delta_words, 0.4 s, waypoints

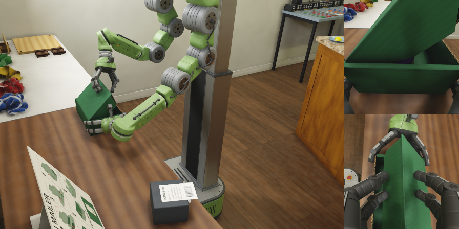R -288 635 1315, 5 79 -62, -84 -30 -45, 39, tips 19 -27 147, 18 27 146, -18 30 147, -18 -31 147. L -277 753 1225, -44 37 82, 88 0 47, 126, tips 18 91 135, 18 -92 135, -18 -87 138, -18 89 136. Base. Camera 800, 2 50 87, 100 -3 0

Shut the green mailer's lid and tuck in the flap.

R right 13 down 26 away 5 cw 4 tipleft 17 close 14t500506498i500492498m500489497r500510498 L down 1 away 1 tipaway 0t500497501i500507504m500503502r500495503 B500500500
